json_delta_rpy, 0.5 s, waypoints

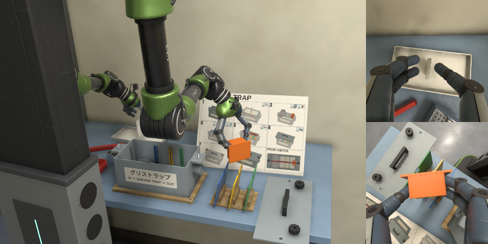R 413 -313 210, -37 -33 -87, -70 71 2, 49, tips 0 -33 144, 12 33 146, -12 34 146. L 686 239 127, 56 11 -82, 4 -99 -10, 24, tips 0 21 145, 12 -20 147, -12 -20 146. Base. Camera -701 -666 831, 82 40 -42, 41 -91 -6

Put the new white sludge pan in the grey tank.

{"right": {"position": {"x": 0.9, "y": -0.6, "z": 0.1}, "grip": 0.28, "thumb": {"thumb_x": 0.0, "thumb_y": 34.1, "thumb_z": -12.1}, "index": {"index_x": 0.0, "index_y": -29.0, "index_z": -9.0}, "middle": {"middle_x": 0.0, "middle_y": -30.0, "middle_z": -9.0}}, "left": {"position": {"x": -1.3, "y": -2.5, "z": -36.5}, "rotation": {"roll": 0.0, "pitch": 0.1, "yaw": 0.0}, "grip": 0.06, "thumb": {"thumb_x": 0.0, "thumb_y": -8.0, "thumb_z": 0.0}, "index": {"index_x": 0.0, "index_y": 9.8, "index_z": 0.0}, "middle": {"middle_x": 0.0, "middle_y": 9.6, "middle_z": 0.0}}, "base": {"forward": 0.3, "left": 0.1, "turn_left": 0.0}}
